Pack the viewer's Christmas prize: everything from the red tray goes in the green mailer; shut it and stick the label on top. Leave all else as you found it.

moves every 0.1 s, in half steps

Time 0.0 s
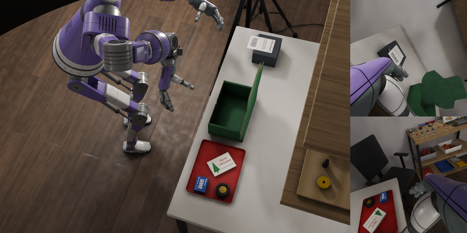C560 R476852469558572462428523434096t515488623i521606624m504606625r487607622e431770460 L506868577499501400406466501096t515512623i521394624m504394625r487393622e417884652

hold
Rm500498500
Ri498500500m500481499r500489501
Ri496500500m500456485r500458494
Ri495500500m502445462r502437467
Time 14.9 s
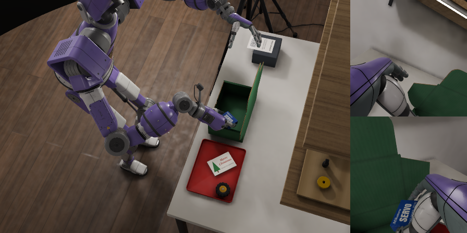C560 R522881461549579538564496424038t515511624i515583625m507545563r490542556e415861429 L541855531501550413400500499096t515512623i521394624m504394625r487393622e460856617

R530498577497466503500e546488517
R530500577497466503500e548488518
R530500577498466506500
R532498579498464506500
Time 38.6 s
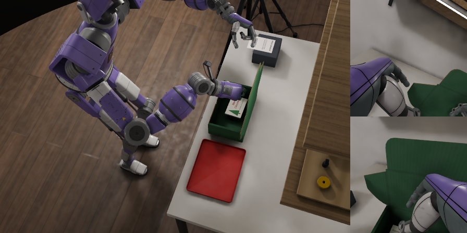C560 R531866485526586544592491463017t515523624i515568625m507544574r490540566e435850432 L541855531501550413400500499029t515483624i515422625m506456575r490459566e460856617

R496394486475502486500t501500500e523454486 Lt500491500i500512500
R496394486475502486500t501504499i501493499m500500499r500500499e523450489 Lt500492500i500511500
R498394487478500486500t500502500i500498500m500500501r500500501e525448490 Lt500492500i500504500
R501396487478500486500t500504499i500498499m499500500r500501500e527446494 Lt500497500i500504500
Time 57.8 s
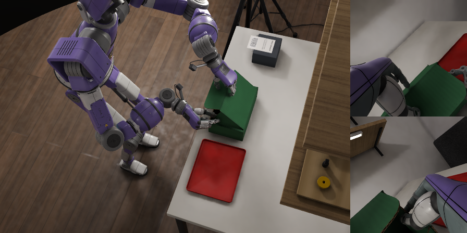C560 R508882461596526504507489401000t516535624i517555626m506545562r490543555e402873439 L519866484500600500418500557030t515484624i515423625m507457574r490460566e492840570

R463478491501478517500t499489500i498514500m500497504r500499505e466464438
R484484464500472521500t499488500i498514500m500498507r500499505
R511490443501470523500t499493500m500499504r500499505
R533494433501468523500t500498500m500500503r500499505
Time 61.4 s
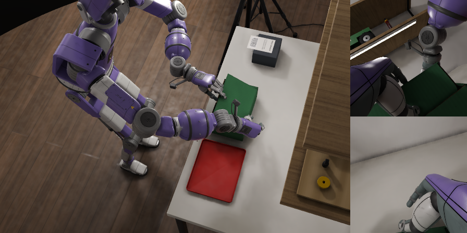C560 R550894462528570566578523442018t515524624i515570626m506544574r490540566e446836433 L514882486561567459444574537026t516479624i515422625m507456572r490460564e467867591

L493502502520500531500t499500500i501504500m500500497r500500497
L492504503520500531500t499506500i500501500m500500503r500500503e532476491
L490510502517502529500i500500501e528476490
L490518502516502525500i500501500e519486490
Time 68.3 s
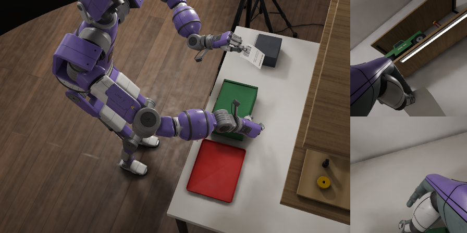C560 R550894462528570566578523442019t515524624i515570626m506544574r490540566e446836433 L541869533590531470471595510000t515459624i517448625m506455563r490457556e460856616

L463504409e503548439
L463504409500498500500e502546435
L463504409
L463504409
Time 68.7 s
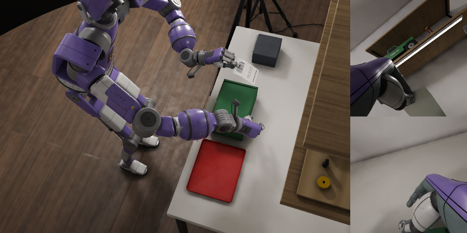C560 R550894462528570566578523442019t515524624i515570626m506544574r490540566e446836433 L532870513591531471471595509000t515459624i517448625m506455563r490457556e460867602

L462504407500500500500
L463504409e498532421
L463504409e496526419
L470502423500500500500e494520428
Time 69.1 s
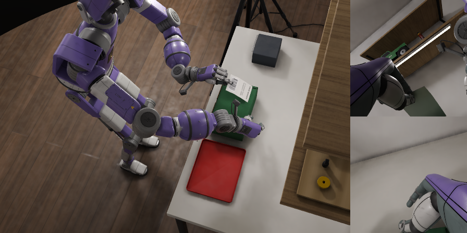C560 R550895462528570566578523442019t515524624i515570626m506544574r490540566e446836433 L525870496591531471471595509000t515459624i517448625m506455563r490457556e458874584

L475502441e494512444
L485502468
L496500489500500500500
hold
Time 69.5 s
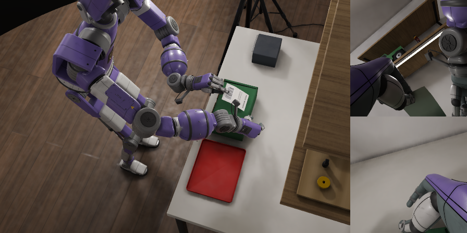C560 R550895462528570566578523442019t515524624i515570626m506544574r490540566e446836433 L520871485591531472471595509000t515459624i517448625m506455563r490457556e457876576

hold
R501482499 L496518502502500507500
R501462501500498500500e501476487 L493534502504500514500
R495448509498496496500e494468476 L493532502504500514500
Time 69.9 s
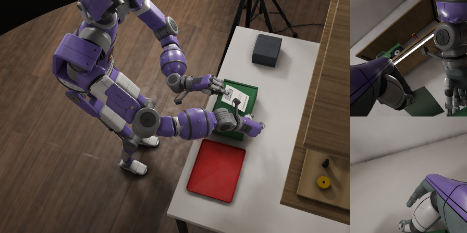C560 R550891462528570566578523442019t515524624i515570626m506544574r490540566e446833432 L519875485589536472466593510000t515459624i517448625m506455563r490457556e456877576

R486448519494496492500 L496524502505500512500
R472466534491494486500 L496522502504500514500
R463488545489490482500 L496520502502498513500
R458498551489488479500 L496520502504498511500
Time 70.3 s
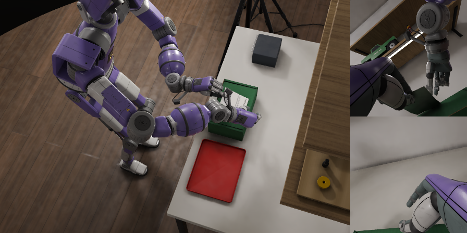C560 R545883469532571562582512445019t515524624i515570626m506544574r490540566e441831426 L518880486585545474457589513000t515459624i517448625m506455563r490457556e454878577

R456498549489488479500 L497520500505500512500
R457504545492490482500 L496520502505500512500
R460510537493494486500 L496520502504500511500
R465516525497496492500 L496520502502500513500
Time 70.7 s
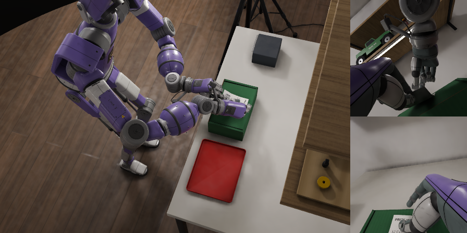C560 R537884479537571560587497450019t515524624i515570626m506544574r490540566e434839424 L517885486581553475450585516000t515459624i517448625m506455563r490457556e453878577

R472518513 L497518500504500511500
R485520505
R496524502500500500500e497508503 L500504500500500503500
R500526500
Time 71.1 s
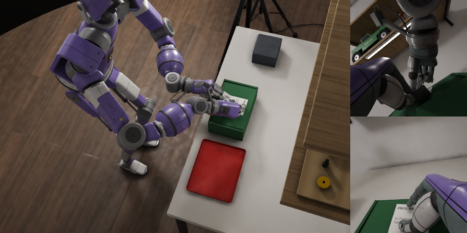C560 R533888481538571559587495451019t515524624i515570626m506544574r490540566e431843424 L517887486578557476445582517000t515459624i517448625m506455563r490457556e452878577

R500524500
R500522500i500499499
R499520501
hold
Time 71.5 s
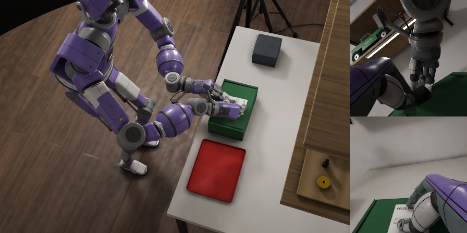C560 R533889480539570560587494451019t518523624i516570625m506544575r490540566e431844424 L517887486578558476445582517000t515459624i517448625m506455563r490457556e452878577

hold
R499520501t497504499i500495499m500500499r500500499 L501496501t502492497i502510496
Rt498509498i501490498m500500497r500500497 L501492501t501497499i501503499
R499522501t498513497i501486497 L500488500t500501500i500499500
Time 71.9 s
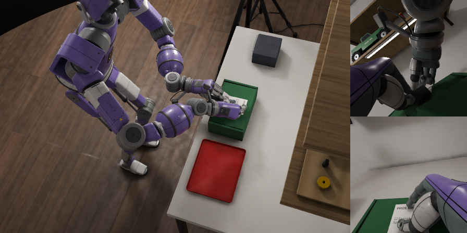C560 R533889480538570560587494451017t518524624i516568625m506544574r490540565e431844424 L517887486578558476445582517000t516460624i517449625m506455563r490457556e452878577

Rt498514497i501487497m500500497r500500497 L497486500i499498500
Rt497510498i500493498m500500497r500500497 L493482502t499500499i499497500
Rt496501500i499501500m500500497 L489482504t500501499i500496500
Rt496498501i498503502m501500497r500500497 L483478504t500502499i499493500m500500502r500501502e502500510
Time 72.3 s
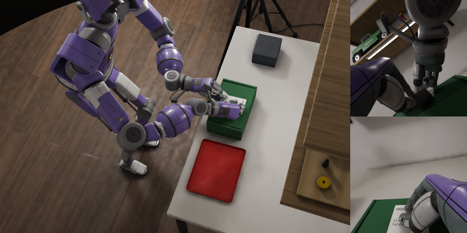C560 R533890481538570560587495451002t520534622i517557622m506544570r490540561e431844424 L516885487578558476445582517002t515467625i516446625m506455563r490457556e452878578

Rt495497501i498505502m501500497 L476474506t500501498i499493500m500499504r500501505
Rt495497501i498508503m500500497r500501498 L471472506m500501505r500501505
Rt495500501m500500499r500501500 L466474508t502493497m500502508r500501506
Rt495503500i499509503m500500502r500501502 L472480505t503489497m500502505r500501505
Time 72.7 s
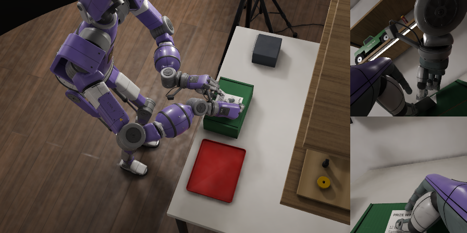C560 R533889481538570561587495451014t521523624i516558623m506544566r490541559e431844424 L512881489578557476445582517015t513477625i516440625m506456569r490459561e451879580

Rt494503500i499509502m500500503r500500503 Lt503488497i500499500m500501504r500501504
Rt493500500i498513503m500500506r500499506 Lt503493498m500500502
Rt492500500i498515503m500500505r500499505 Lt503495499m500500502
Rt490499500i497517503m500499504 Lm500500502r500500501
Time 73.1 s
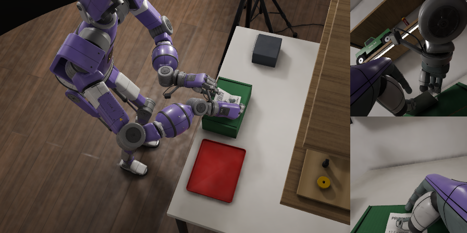C560 R533889481538570560587495451013t521525625i517560624m507544572r490540565e431844424 L510879489578557476445582517004t516466623i516439625m506457573r490460565e450879580

Rt490499499i497518502m499500502 Lt501498500
Rt489499499i497517502 Lt501499501
Rt489498499i497516502 L501498499t501500501
Rt489498500 L501496499t500502501
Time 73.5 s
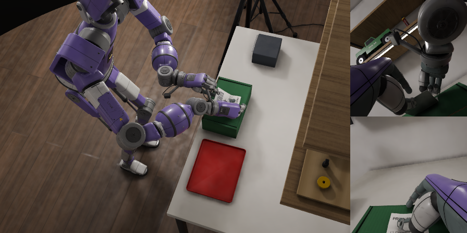C560 R533889481538570560587494451016t519525624i516569625m506544574r490540566e431844424 L509879489578558476445582517003t516465624i516439625m506457574r490460566e450879580

Rt488498499i497513501 L500492500
Rt488498500i497512501 L500490500t500502500
Rt488498500 L500488500
Rt486498500i500497500 L500488500t499500500
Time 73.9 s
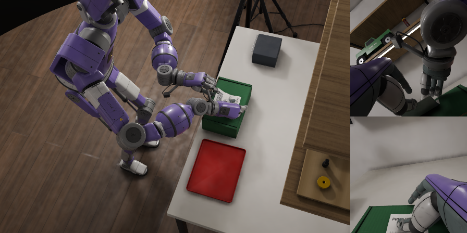C560 R533889481538570561587495451024t519524624i513581626m506544574r490540566e431844424 L509877489578558476445582517006t516468624i516439625m506457574r490460566e450879580

Rt484499499i501490499 L501490501
Ri502490499 L501490501
Rt483499499i501493499 L500490500
Rt482499499 L500490500
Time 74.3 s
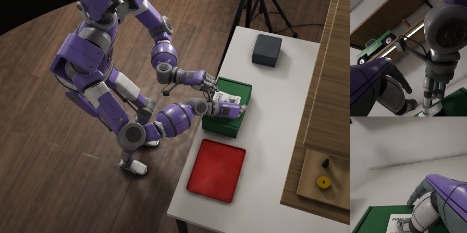C560 R533889481538570561587496451020t519524624i515573626m506543574r490540566e431844424 L509874489578558476445582517005t515468624i516439625m506457574r490460566e451879580

Rt481499499i500496500 L500490500
Rt481499498i500497500
Rt480499498
hold
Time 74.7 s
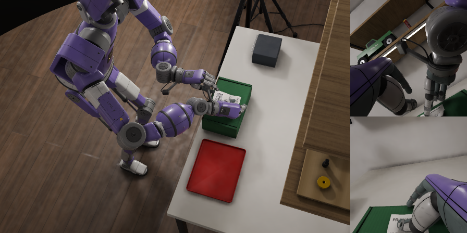C560 R533889481538570561587496451019t518524624i515571626m506543574r490540566e431844424 L508873489578558476445582517005t515468624i516439625m506457574r490460566e451879580

Rt480499497i500497499
Rt480499497i500496499
Rt479500497
L504502498
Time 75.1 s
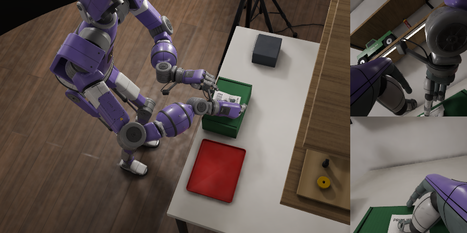C560 R533889482538570561587495451018t517523624i515570625m506543574r490540566e431844424 L508873489578558476445582517005t515468624i516439625m506457574r490460566e451879580

Rt479500498
Rt479500498i500499500
Ri500501501
hold
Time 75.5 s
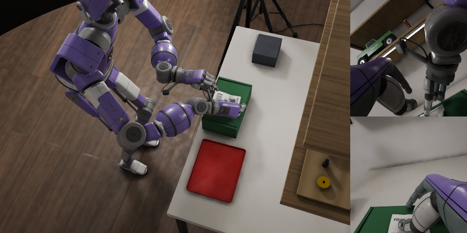C560 R533889482538569561587496451017t516524624i515569626m506543574r490540566e431844424 L509873489578558476445582517005t515468624i516439625m506457574r490460566e451879580

Ri500501500 Lt500503500i500497500
R499520492t479499498 L510500516t500508500i500492500e507492519
R499512492t479498498 L517498541t500514500i499487500e511486545
R498504493 L525496565t500513500i499488500e510480567
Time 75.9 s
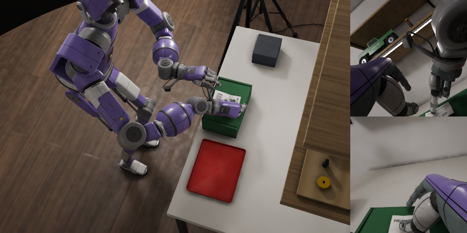C560 R533888482538570561587496451018t512524625i516570625m506544574r490540566e431843424 L511873495578558476445582517020t515478624i515429625m506457574r490460566e452877584

R495498493t483498497 L531496583e507472583
R485492502 L534494589e504464589
R470488513497504500500t488499497 L533494590t500501500i500499500e503458591
R464492516t495498499 L531494592e501452586
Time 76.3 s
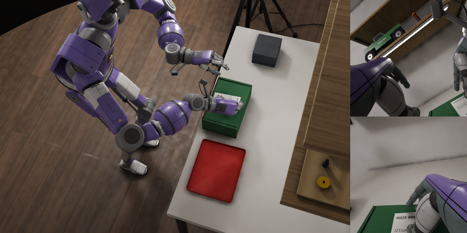C560 R529885483539571559586495449018t497523622i516570625m506544574r490540566e430843423 L519871515578558476445582517028t515483624i515424625m506457574r490460566e454870603

R471498512t505499501 L530494590e499446582
R483502507t516500503 L527496575e497450567
Rt516501502 L522498557e497458548
Rt512501501 L512500532
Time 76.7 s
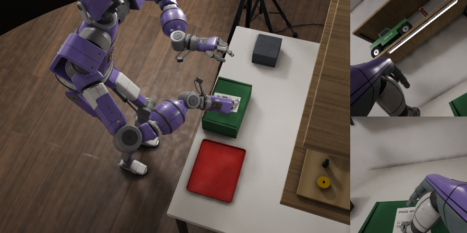C560 R526885484539571559586495449019t512523624i516570625m506544574r490540566e427845422 L524870529578558476445582517028t515483624i515424625m506457574r490460566e454859618

Rt505501500
hold
L500500500
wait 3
R499502501 L499502501
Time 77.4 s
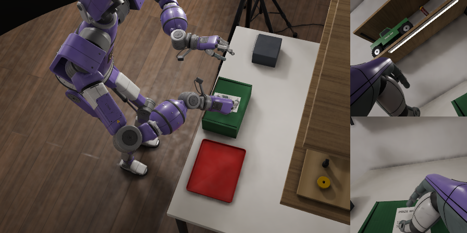C560 R526885484539571559586495449018t515523624i516570625m506544574r490540566e427845422 L524870530578558476445582517028t515483624i515424625m506457574r490460566e454858619

hold
R500502500
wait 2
R497512500
R496524502
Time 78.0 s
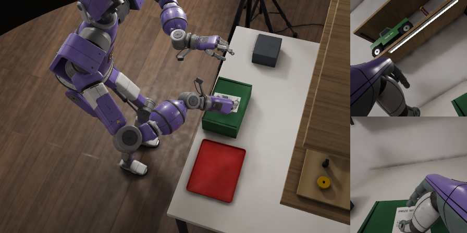C560 R526887484539571559586495449018t515523624i516570625m506544574r490540566e427845422 L524870530578558476445582517028t515483624i515424625m506457574r490460566e453858619

R496526502
R500520500
R500518500500500503500
hold
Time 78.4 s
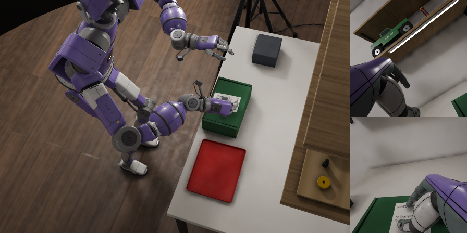C560 R525889484539571559586495449018t518524624i516569625m506544574r490540566e426847423 L524870530578557476445582517028t515483624i515424625m506457574r490460566e453858619

Rt496500500i498501500
hold
R499514501t495497500i498504500
R499504501499502501500
R496494502t494496501i498504501
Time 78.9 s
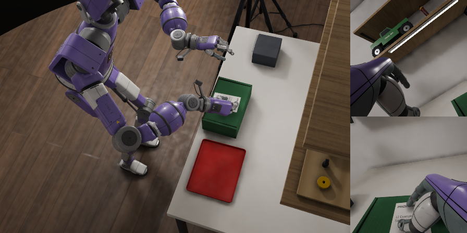C560 R525889485539571559586495449018t517524624i516570625m506544574r490540566e426847423 L524870530578558476445582517028t515483624i515424625m506457574r490460566e453858619

R485484505t494495501i498504501e498490490
R472480510i500501500
R461490514t502500500i501499500
R458504514
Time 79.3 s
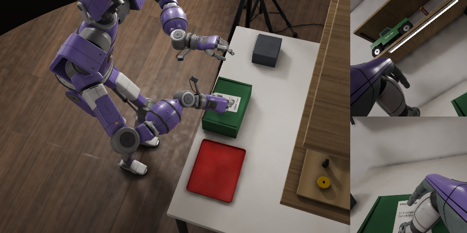C560 R520886487539571558586495449024t512520625i515574626m506544574r490540566e424846421 L524870530578558476445582517028t515483624i515424625m506457574r490460566e454858619

R474514509t503501500i500499500
R488518505
R497522503
R500522500
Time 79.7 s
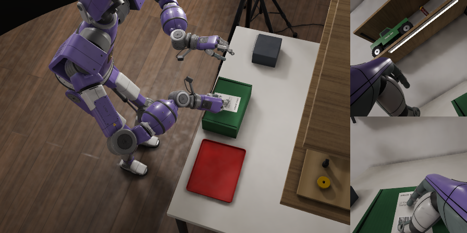C560 R516889488539571559586495449023t516521625i515573626m506544574r490540566e421849421 L524870530578558476445582517028t515483624i515424625m506457574r490460566e454858619

R500518500
hold
Rt496501499
hold
R499512501t495498499i499502499
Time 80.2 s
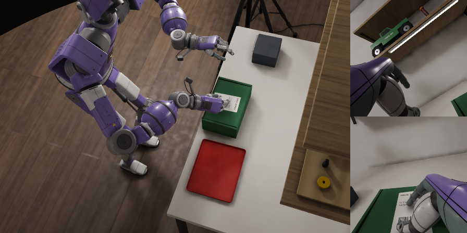C560 R516889488540571559586495449023t518520624i516573626m506544574r490540566e421850421 L524870530578558476445582517028t515483624i515424625m506457574r490460566e453858619

R500492500t495493499i499508499e507486495
R500466494t494492500i498508500
R495448469501502501500t497493500i500506500
R487450443503504500500t501498501i500501501
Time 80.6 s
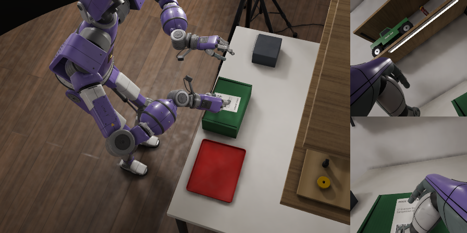C560 R515882483540571558585496447034t512513624i515581625m506544574r490540566e421845418 L524870530578558476445582517028t515483624i515424625m506457574r490460566e453858619

R484460422503506500500t502501500
R483470413504508501500i500498500e451456456
R483476410506508500500t501501500e448456459 L500500500
R482480409506508500500e445458465
